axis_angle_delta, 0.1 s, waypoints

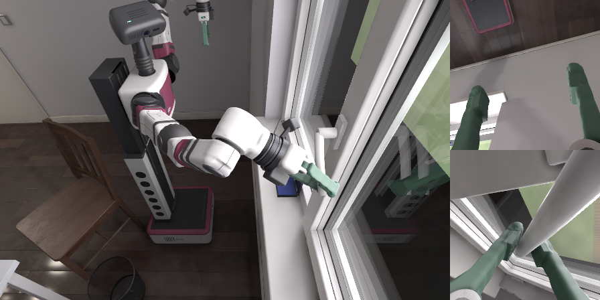R 579 -603 1295, 82 -23 -52, 30 -60 74, 8. L 273 292 1269, 0 -1 -100, 0 100 -1, 100. Camera 410 -876 1675, -6 71 -70, 100 2 -6

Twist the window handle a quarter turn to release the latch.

right position: -0.5 -1.3 1.3; rotation: -0.98 -0.20 -0.07 3.4; gripper: 0.1
left position: 0.2 0.0 0.2; rotation: 0.92 -0.38 0.13 0.3
